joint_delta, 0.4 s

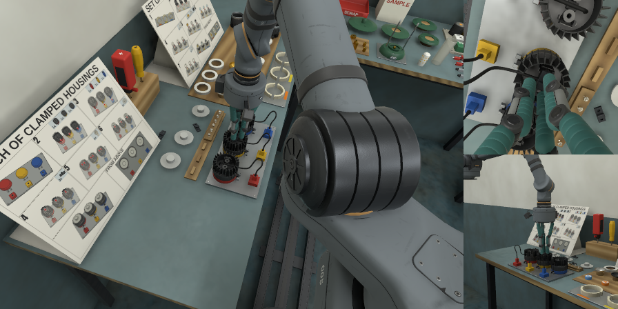R joints 34 31 66 89 -8 29 -45, 361 -458 882, 0 0 -100, 45 89 0, 12. Torso joints 910. Base. Camera 272 131 1521, 10 -62 -78, -96 -28 10

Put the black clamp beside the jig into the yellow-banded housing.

R499499512495491490505490 B500500500
